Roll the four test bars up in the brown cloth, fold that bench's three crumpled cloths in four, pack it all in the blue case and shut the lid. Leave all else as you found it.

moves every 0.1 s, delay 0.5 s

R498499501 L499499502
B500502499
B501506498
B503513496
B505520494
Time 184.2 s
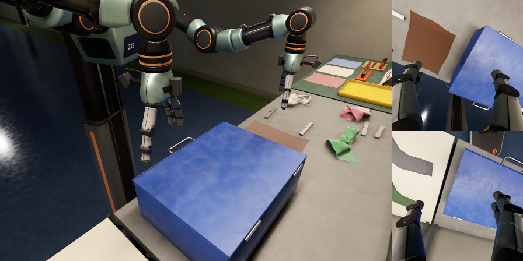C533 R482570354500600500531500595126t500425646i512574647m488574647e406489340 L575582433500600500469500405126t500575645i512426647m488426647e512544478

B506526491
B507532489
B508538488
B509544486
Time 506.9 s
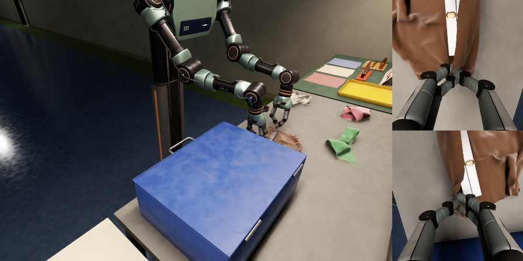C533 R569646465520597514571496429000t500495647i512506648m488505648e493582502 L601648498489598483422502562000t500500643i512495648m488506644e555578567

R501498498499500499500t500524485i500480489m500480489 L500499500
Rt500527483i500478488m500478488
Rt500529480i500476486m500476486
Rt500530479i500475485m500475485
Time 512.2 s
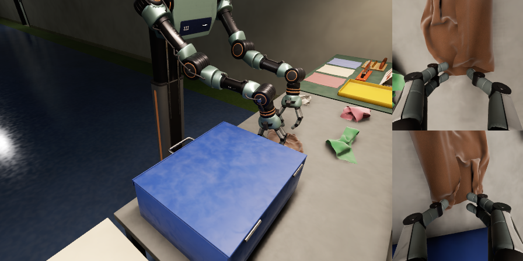C533 R583643451533594498576472441034t500474645i512525647m488525647e498576497 L612643490502596473419517556033t500526646i512475646m488475647e559574565

hold
hold
L499499500
hold
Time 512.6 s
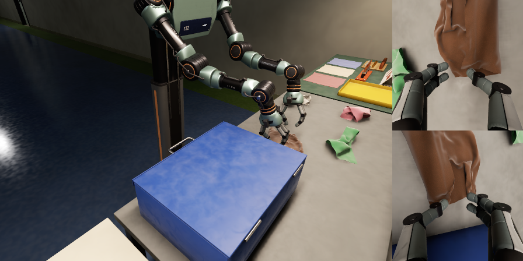C533 R584641450536593497574469441034t500474645i512525647m488525647e497576497 L614640488505594467420524556034t500526646i512475646m488475647e558576566

hold
hold
R495498506504497503500 L494498503502498504500
R491496511507493506500 L488496505504496509500
R489495513509491508500 L485495506505495512500
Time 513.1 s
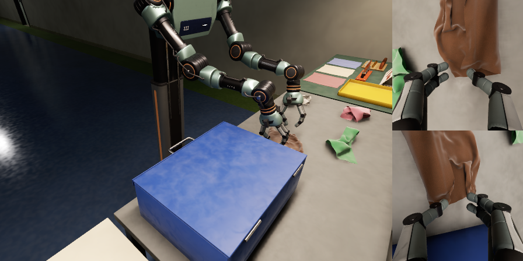C533 R584641450536593497574469441034t500474645i512525647m488525647e497576497 L614641488505594467420523556034t500526646i512475646m488475647e558576566

R489496513509492508500 L486496505505495511500
R492497508505495505500 L491497504503497507500
R496498504502498502500
hold
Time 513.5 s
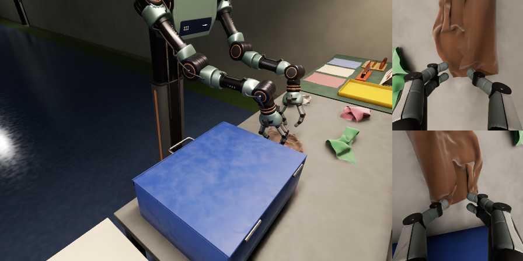C533 R582640452532595503578475443034t500474645i512525647m488525647e498575496 L611640489500595470418517554034t500526646i512475646m488475647e558575566

hold
hold
B507500500
B519499500
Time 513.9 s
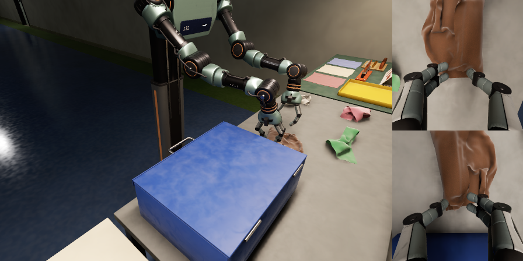C533 R579640456525596513584485448034t500474645i512525647m488525647e500573494 L607640490490596474414505551034t500526646i512475646m488475647e560573565

B534499500
B543499500
R503502496 B548499500
B548498501
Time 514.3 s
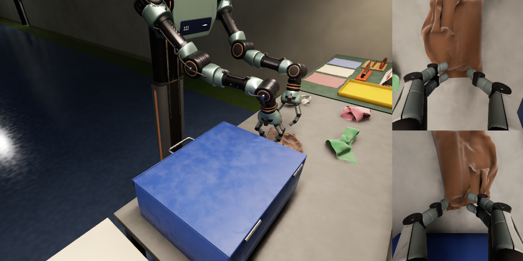C533 R580639456525596513584486447034t500474645i512525647m488525647e500573493 L608639490491596474414505551034t500526646i512475646m488475647e560573564

B543498501
B532499500
B520500500
hold
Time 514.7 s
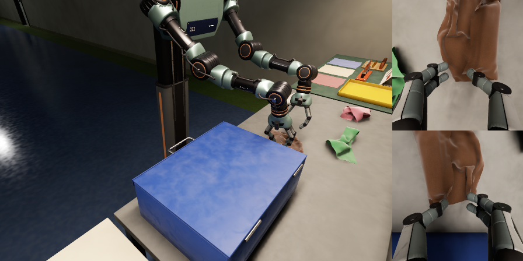C533 R592640444524596513584486447034t500474645i512525647m488525647e513572482 L620640478490596474414505551034t500526646i512475646m488475647e573573553

hold
hold
hold
hold
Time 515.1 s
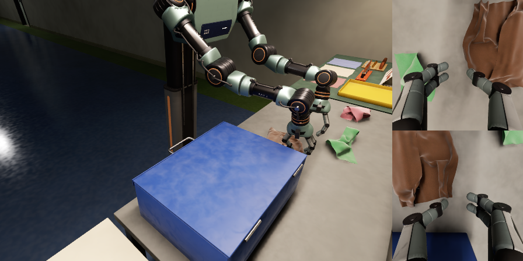C533 R603640434524596513584486447034t500474645i512525647m488525647e523573472 L631640468490596474414505551034t500526646i512475646m488475647e583574543

hold
hold
hold
hold
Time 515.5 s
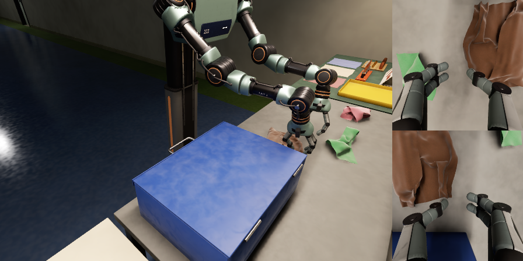C533 R602639435525596513584485448034t500474645i512525647m488525647e523573472 L630639469491596474414506551034t500526646i512475646m488475647e583573543

hold
R499511509500503504500t500502500i500498500m500497500 L486512504501494502500t500498500i500502500m500502500
R500523515500506507500t500504500i500495500m500495500 L475524507502489504500t500496499m500503499
R500525517500506507500 L475527508502489503500t500498500m500502500
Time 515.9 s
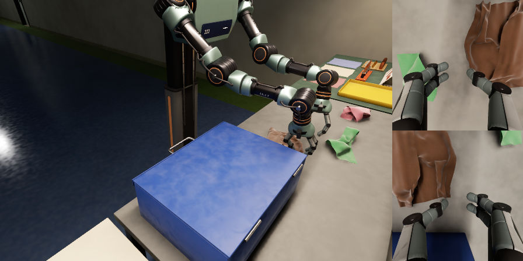C533 R603640434524596513584486447034t500474645i512525647m488525647e523573472 L631640469490596474414505551034t500526646i512475646m488475647e583573543

R498520513500504506500t500501500i500499500m500499500 L482520506500492500500
R496516509500502504500t500505499i500496499m500495499 L489515505499496498500t500501500
R495512506500501503500t500502500i500499500m500499500 L494512503499499498500
R495510504t500504499i500496499m500496499 L497509501499500498500
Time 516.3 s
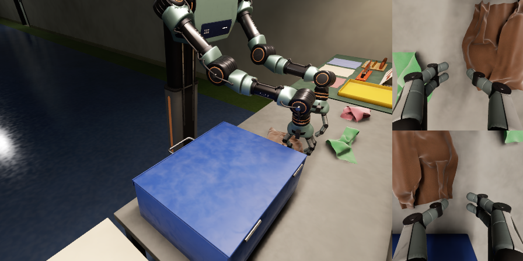C533 R603645437520597512582490444031t500475645i512523647m488523647e525571473 L626645470490596475410502544031t500524646i512476646m488476647e580576545

R496508503t500499501i500500501m500501500 L498508501500500498500
R497507503t500499501 L499507502
R497505503 L499506501
R497502502i500501500 L499504501
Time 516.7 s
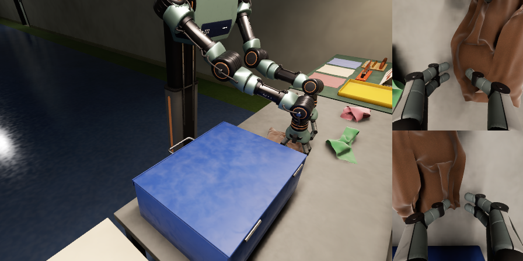C533 R602652441514598512580496441023t500479645i512520646m488519646e529567472 L621652472493596473407503537030t500524645i512477646m488477647e574580547

hold
hold
hold
hold
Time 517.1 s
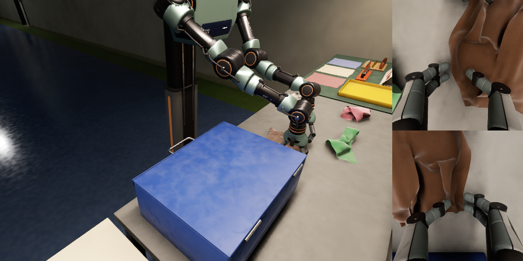C533 R601656442513598512580496441024t500479646i512520647m488519646e530564470 L621656472494596474407505537030t500524645i512477646m488477647e574580547

hold
Rm500501501
hold
Rt500505500i500494500m500496500 Lt500495500i500505500m500505500
Rm500495500
Rt500505500m500495500 Lm500506500
Rt500505500i500494500m500495500 Lt500495500i500505500m500506500
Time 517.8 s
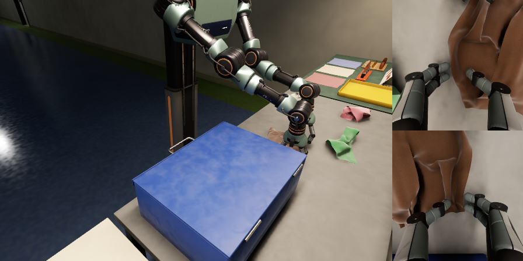C533 R601656442513598512580496441024t500479646i512520647m488519647e531564470 L621656472494596473407505537030t500524645i512477646m488477647e574580547

Rt500505500i500494500m500495500 Lt500496500i500505500m500506500
Rt500505500i500494500m500495500 Lt500495500m500506500
Rt500505500i500494500m500495500 L499499501t500495500i500505500m500506500
Rt500506500i500494500m500495500 Lt500496500i500505500m500506500
Rt500506500i500494500m500495500 Lt500495500i500505500m500506500
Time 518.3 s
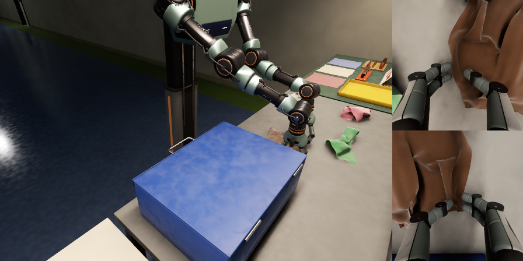C533 R601656442513598512580496441013t500484646i512514647m488515647e531564470 L621656472495596473407505537019t500519645i512482646m488483647e574580547

Rt500506500i500494500m500495500 Lt500495500i500505500m500506500
Rt500506499i500494499m500495500 Li500505500m500506500
Rt500506499m500495500 Lt500495500i500505500m500506500
Rt500505499i500497499m500494500 Lt500495500i500505500m500506499
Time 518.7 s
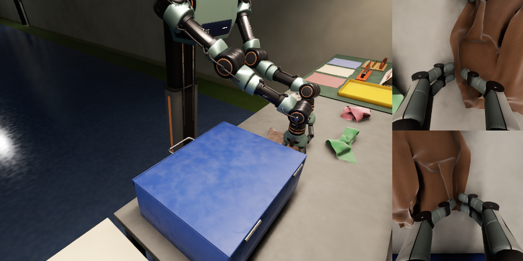C533 R601656442513598511580496441002t500490646i512507647m488510647e531564470 L621656472495596473407505537007t500513645i512487647m488489647e574580547

Lt500495500i500505500
Rt500506497i500495498m500495498 Lt500494500i500506500
Rt500519490i500486493m500486493 Lt500490495i500508496m500510496
Rt500529482i500478488m500478488 Lt500478488i500517491m500519491
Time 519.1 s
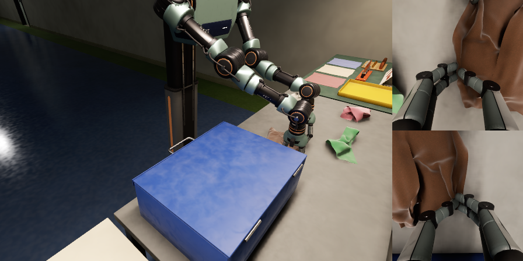C533 R601656442513598511580496441000t500494646i512503647m488507647e531564470 L621656472495596473407505537000t500508645i512493647m488495647e574580547

Rt500532478i500475485m500474485 Lt500468478i500526484m500527484
Ri500478486 Lt500468478m500528484
Lm500527484
hold
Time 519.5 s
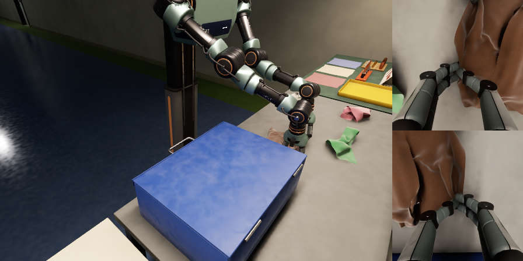C533 R601656442513598511580496441000t500495646i512501647m488506647e531564470 L621656472495596473407505537000t500507647i512495648m488496648e574580547

hold
hold
Rt500528480
hold
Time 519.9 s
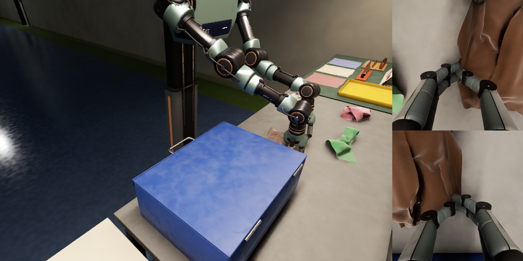C533 R601656442513598512580496441000t500499645i512497645m488506647e531564470 L621656472495596473407505537000t500505646i512498646m488497647e574580547

R497497503501499500500 L498497502
R496491504i500481488 L496492504500501502500
R494486504501499499500 L495486504500502502500t500471481i500521487m500525486
R493483505502498499500t500525483i500483490m500476487 L495484505501503502500t500477486i500517491m500520490
R493482505502498498500t500523485i500485491m500478488 L494484506501503503500t500482491i500512494m500516493
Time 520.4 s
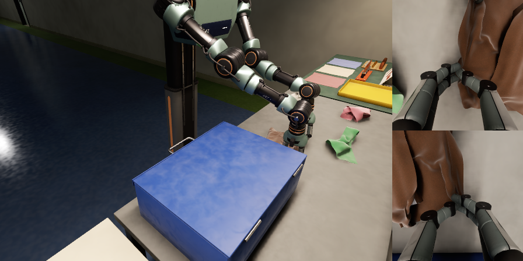C533 R601656442513598511580496441000t500499645i512496645m488506647e531564470 L621656472495596474407505537000t500505646i512498646m488497647e574580547

R494482504502498498500t500525483i500483490m500476487 L494483506501503503500t500484492i500511495m500514494
R494483504502498499500t500527481i500481488m500474485 L494484506501503503500m500515493
R494482503502498499500t500525483i500483489m500476486 L494484506501503503500
R495484504502498499500t500520488i500487493m500480490 L495485506501502503500
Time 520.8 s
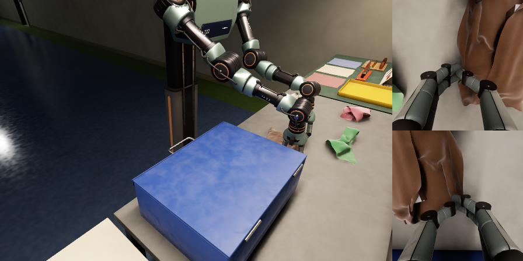C533 R600653443514598514581497442000t500499644i512496645m488506647e526571474 L620653473492596474408503539000t500505646i512497646m488497647e572582548

R496490503t500514493i500492496m500485493 L496490504
Rt500513493i500493496m500486493
hold
hold
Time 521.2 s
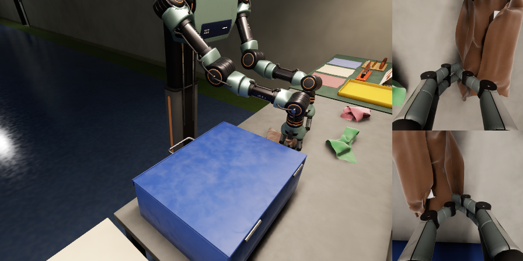C533 R598646444515597517583497444000t500499644i512496645m488507648e522576478 L617646475487596476410498543000t500506646i512497647m488497648e571582549

hold
hold
hold
hold
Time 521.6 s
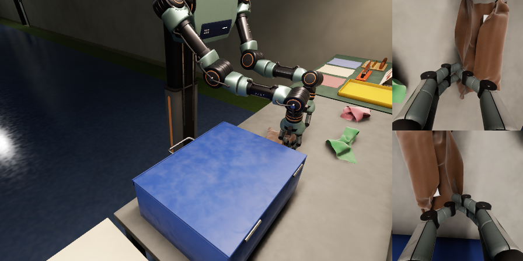C533 R596642445516597518584497445000t500499645i512498645m488507648e521577478 L616643477484596477410496544000t500506646i512497647m488497648e571583549

hold
hold
hold
hold
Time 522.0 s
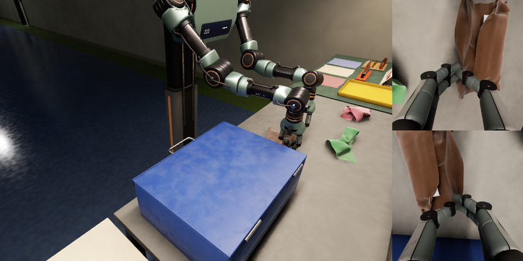C533 R597642445516597518584497445000t500499645i512498645m488507648e521577478 L616643476484596477410496544000t500506646i512497647m488497648e571583549

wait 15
R496494502501499499500 L495492503502502503500
R493490504502497499500 L491486506503503506500
R492488505503496499500 L489482507504504508500
R492488505503496500500 L490484507504504508500
R495492503 L494489504
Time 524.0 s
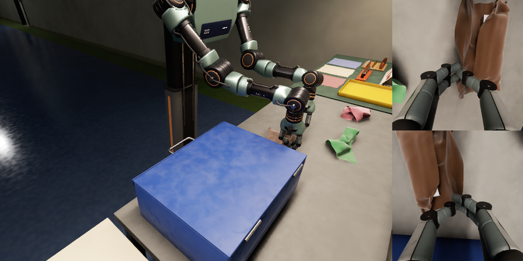C533 R596642445516597518584497445000t500499645i512498645m488507648e521577478 L616643476484596477410496544000t500506646i512497647m488497648e571583549

hold
hold
R499499501
hold
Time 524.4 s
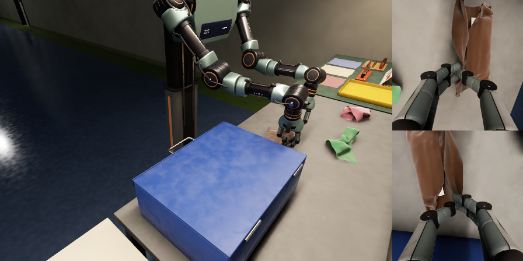C533 R594638446516596522586498449000t500499645i512498645m488507648e519579479 L612637479474595483414485548000t500506646i512497647m488497648e573581548

B496500500
B483499500
B467498500
B458498499
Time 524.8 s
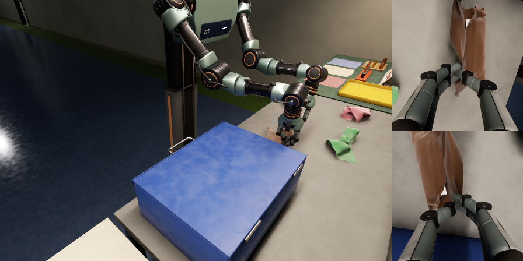C533 R594638446515596523586498450000t500499645i512498645m488507648e519579479 L612636479473595483414484548000t500506646i512497647m488497648e573581547

B461498499
B473499500
hold
Lt500483491i500512494
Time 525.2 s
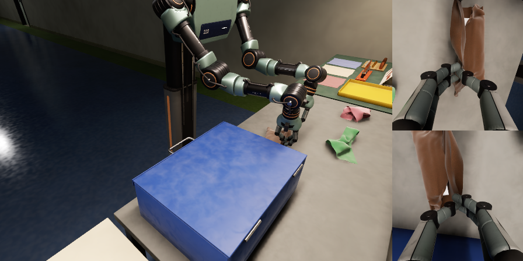C533 R590639449514596523586499450000t500499645i512498645m488507648e514579483 L608637482472595484414483548000t500506646i512497647m488497648e567581552

hold
hold
hold
hold
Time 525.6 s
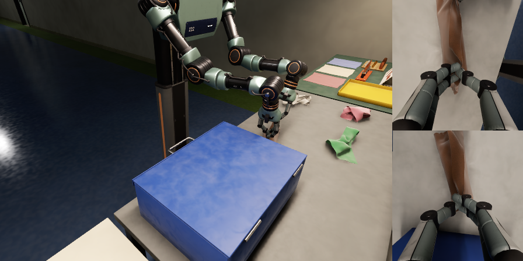C533 R577636459516596522586497450000t500499645i512498645m488507648e505578490 L595635492473595483414485549000t500506646i512497647m488497648e559581559

R496497504500500499500
hold
hold
hold
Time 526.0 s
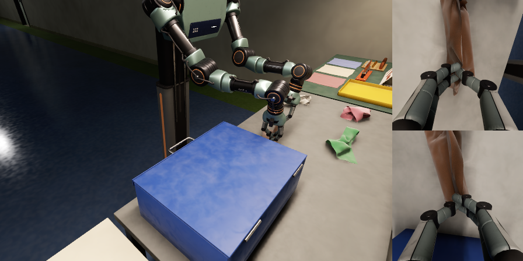C533 R580638457515596523586499450000t500499645i512498645m488507648e505579490 L598637489472595484414483548000t500506646i512497647m488497648e559581558

hold
hold
hold
hold
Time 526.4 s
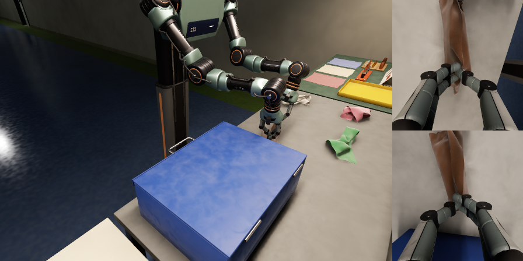C533 R579638458516596523586498450000t500499645i512498645m488507648e505579490 L597636490473595483414484548000t500506646i512497647m488497648e559581558

hold
R508502496497500498500 L508503496499499498500
R515505491494500495500 L515506492498499496500
R518506490493500494500 L518506491497499495500
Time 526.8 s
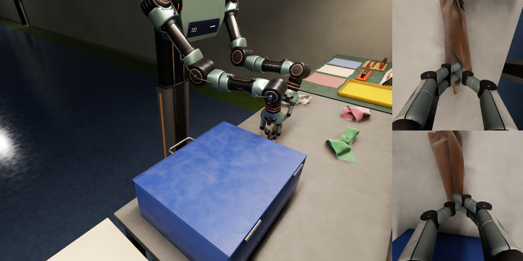C533 R579638458516596523586498450000t500499645i512498645m488507648e505579490 L597636490473595483414484548000t500506646i512497647m488497648e559581559

R519505489493500494500 L519507490497498494500
R518505490493499495500 L518507491497498494500
R518506490492499495500 L517507491497498494500t500482490i500513493m500516492
R515508492493500495500 L515509492497498494500t500483491i500512494m500515493
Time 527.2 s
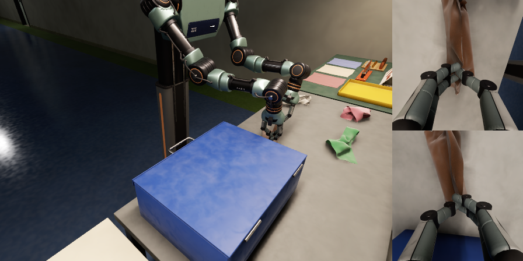C533 R582639456519596519586493450000t500499645i512498645m488507648e506578490 L600638488475595482413487548000t500506646i512497647m488497648e561580558

R512510494494500496500t500515492i500490495m500484493 L512511494497499495500
R509512495495500497500t500514492i500491495m500485493 L509512495497499495500t500482490m500516492
R508512496495500497500t500513493 L507512496498498494500t500483491m500515493
R508512496495501497500 L506514497498498494500
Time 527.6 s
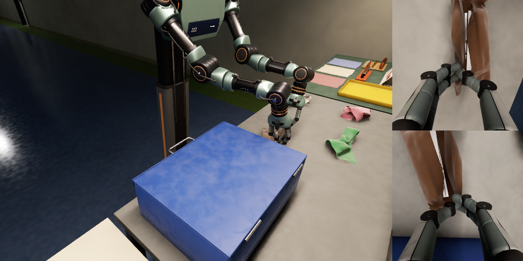C533 R591642451526596510586482452000t500499645i512498645m488507648e509575488 L609641484483596478411495546000t500506646i512497647m488497648e565577556

R507513497495501497500i500491496 L506514497498499495500
R508512497495500498500 L507513497498499495500
R507512498495500498500 L507512497498499495500
R504506498t500515492i500490495 L504507499499499497500
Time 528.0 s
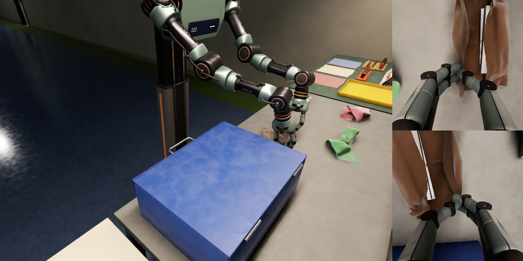C533 R596647448530595503585474454000t500499645i512498645m488507648e512572487 L614647481491596474410504544000t500506646i512497647m488497648e567575555

Rt500518490i500488493m500482491
Rt500513493i500491495m500485493
hold
L498499501
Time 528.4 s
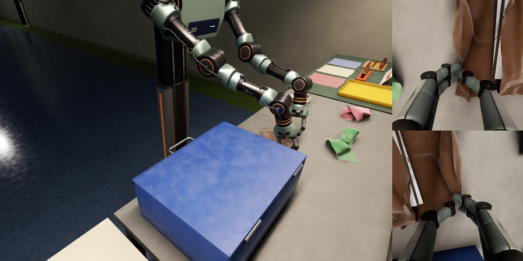C533 R600653446533594496584468455000t500499645i512498646m488507648e516565483 L617653479498596471410511543000t500506646i512497647m488497648e568574555

hold
hold
Rt500511494i500494496m500488494 Lt500486493i500509495m500512494
Rt500500497i500504499m500496496 L499498501t500496496i500500498m500502497
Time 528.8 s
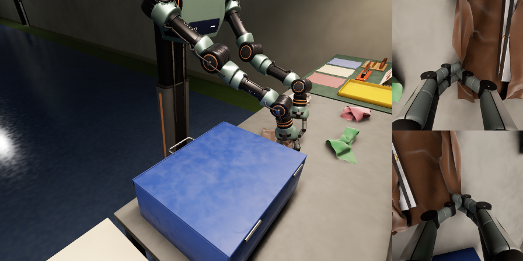C533 R601654446534594495583468455000t500499645i512498645m488507648e518563482 L618654479499596471410512542000t500506646i512497647m488497648e568574554

Rt500488500i500514501m500505498 Lt500507499i500490500m500491499
Rt500484501i500517501m500509499 Lt500511499i500487500m500488499
Rt500483502m500510500 Lt500512501i500487501m500487500
Rt500490502m500507501 Lt500507500i500493500m500492500
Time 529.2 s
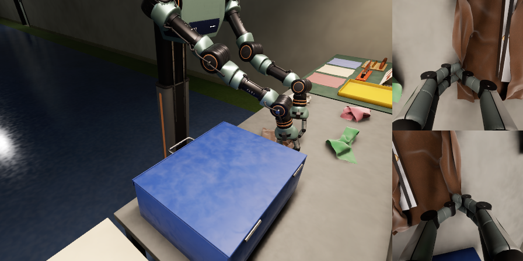C533 R601654446534594495583468455000t500499645i512498645m488507648e518563482 L618654479499596471410512542000t500506646i512497647m488497648e569574554

Rt500497501i500504501m500502501 Lt500502500m500497500
hold
Rt500501500m500499500
hold
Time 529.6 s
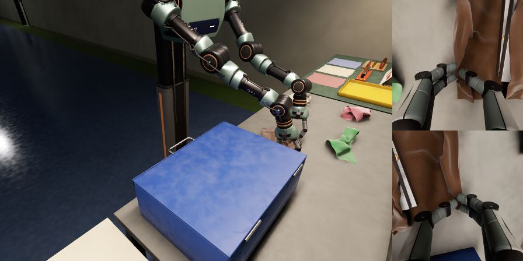C533 R601654446534594495583468455010t500485645i512512646m488514646e518563482 L617654479499596471410512542011t500515645i512486646m488487646e569574554

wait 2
R496490503501499500500t500497500i500504500m500504500 L498490503500500501500t500505500i500495500m500495500
R493481504503499501500t500494500i500507500m500507500 L497482504501501503500t500507500i500493500m500493500
R491477505504500501500 L496478505501501504500m500494500
R488477505505500502500 L494478508502501505500
R483479507507500504500 L491479512504502507500
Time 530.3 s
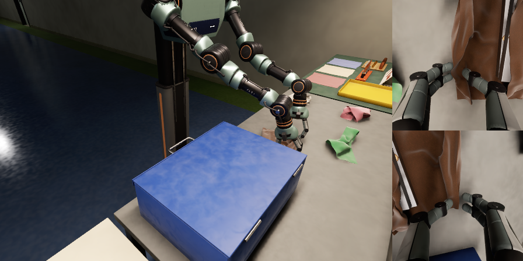C533 R601654446534594495583468455016t500482646i512516647m488516647e518563482 L618654479499596471410512542016t500517645i512484646m488484646e569574554

R478483508508500506500 L488483515505503508500
R475488510509500508500 L486487517506504508500
R472491511510500508500 L483491519507504508500
R472491511511500508500 L483491519507504507500
